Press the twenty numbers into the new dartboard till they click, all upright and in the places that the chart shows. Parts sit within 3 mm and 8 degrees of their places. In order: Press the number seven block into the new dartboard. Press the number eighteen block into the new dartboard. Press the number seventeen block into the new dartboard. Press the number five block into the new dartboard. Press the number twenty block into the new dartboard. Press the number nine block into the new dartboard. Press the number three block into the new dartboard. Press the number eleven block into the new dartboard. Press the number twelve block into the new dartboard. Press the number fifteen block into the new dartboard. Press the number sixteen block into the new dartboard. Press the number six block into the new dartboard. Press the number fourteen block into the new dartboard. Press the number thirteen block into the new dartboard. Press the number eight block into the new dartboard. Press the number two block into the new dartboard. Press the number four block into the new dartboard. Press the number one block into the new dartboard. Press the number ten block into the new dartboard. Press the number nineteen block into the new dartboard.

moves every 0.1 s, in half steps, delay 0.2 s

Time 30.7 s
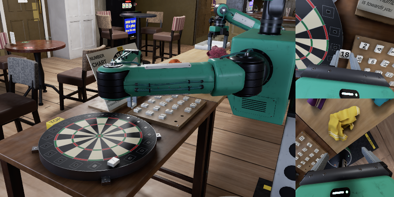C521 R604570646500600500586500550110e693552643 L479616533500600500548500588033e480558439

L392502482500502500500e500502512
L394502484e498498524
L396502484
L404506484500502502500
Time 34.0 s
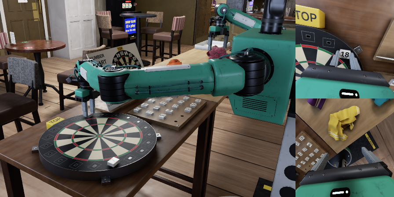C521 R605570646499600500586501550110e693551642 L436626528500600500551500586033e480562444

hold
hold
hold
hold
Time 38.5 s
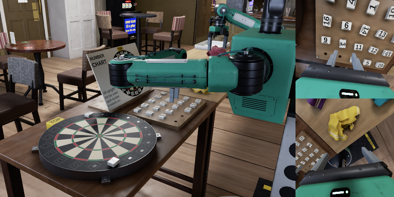C521 R604571646500600500586500550110e693551642 L540617554500600500546500589046e486561481

L560524512502498498500
L532528504
L512526500
L502518498
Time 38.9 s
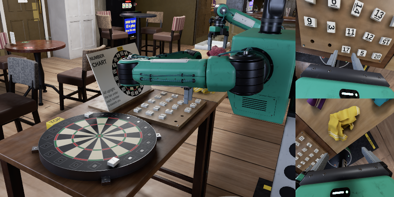C521 R604571646500600500586500550110e693551643 L553622558500600500545500589046e490565491

L500510498
hold
hold
L500504498
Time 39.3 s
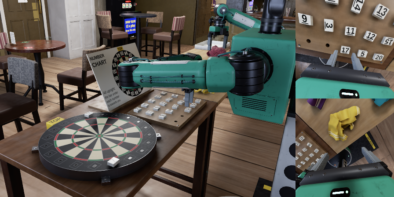C521 R604571646500600500586500550110e693551642 L553624558500600500545500589046e490567491

L500520498500500502500
L500536500
L502538500
L502528498
L502518498
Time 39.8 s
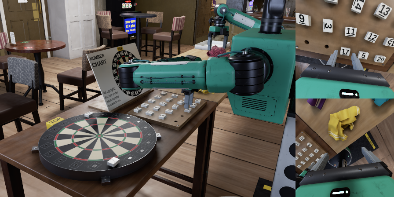C521 R604571646500600500586500550110e693551642 L553630558500600500545500589046e491570491

L500510498
L500506498
hold
hold
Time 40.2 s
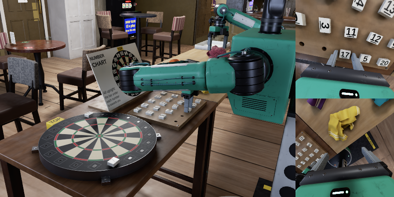C521 R604571646500600500586500550110e693551642 L553632558500600500545500589046e491571491

L502500498500500500460
L502500498500500500460
L502500498500500500460
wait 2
L502502496500500500466
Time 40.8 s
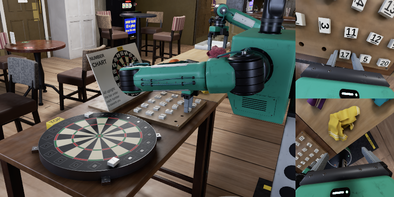C521 R604571646500600500586500550110e693551642 L553632558500600500545500589033e491571491

L502498496
L502474496
L498448494e494468498
L490436478
L478440458
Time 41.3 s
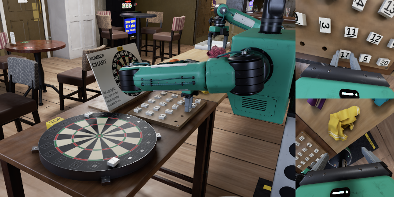C521 R604571646500600500586500550110e693551642 L553629558500600500545500589033e491568491

L464454432500502500500
L452466414
L446482404
L446494402498502500500
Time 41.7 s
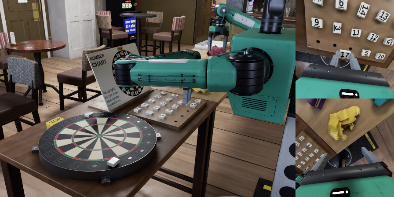C521 R604571646500600500586500550110e693551643 L546616546500600501546500589033e485561478

L446500400e480496374
L446502400e486492366
L444502400500502500500
L444502402
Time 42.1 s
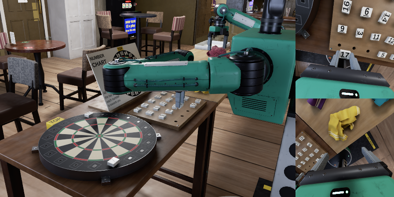C521 R604571646500600500586501550110e693551642 L536615528500600500546500589033e480560452

L446500402500502502500
L446500402498502502500
L446500402
L446502402498502500500e548492370
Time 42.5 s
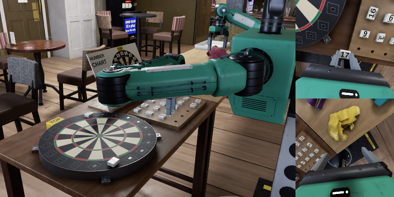C521 R604571646500600500586501550110e693551642 L525615508499600501548500588033e483559422

L446504402e556488374
L446504404500502500500
L450506412500502500500
L456508422
